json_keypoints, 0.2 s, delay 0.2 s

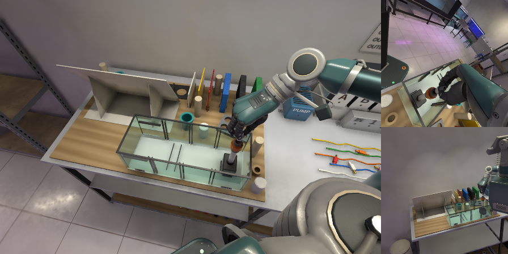R 310 -307 255, 5 6 -100, 16 98 6, 8, tips 15 34 124, 24 56 125, 7 59 125, -10 43 56, -22 42 51. Base. Head -28 54. Camera 115 -40 703, 51 -27 -81, -47 -88 0
{"arm": {"points": [303.8, -313.9, 374.7, 307.3, -321.1, 254.1, 312.0, -293.2, 255.9], "thumb": [14.7, 33.8, 123.7], "index": [23.6, 55.5, 125.1], "middle": [6.6, 58.8, 125.5], "ring": [-10.4, 43.2, 56.1], "little": [-22.0, 41.6, 51.0]}, "base": [0.0, 0.0, 0.000], "head": [-0.490, 0.949]}

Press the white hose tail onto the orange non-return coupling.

{"arm": {"points": [303.5, -314.6, 373.3, 307.7, -317.7, 253.0, 311.0, -298.0, 254.2], "thumb": [14.7, 42.1, 121.2], "index": [23.6, 54.4, 124.0], "middle": [6.0, 49.7, 120.6], "ring": [-10.6, 43.5, 56.0], "little": [-21.5, 41.5, 51.4]}}
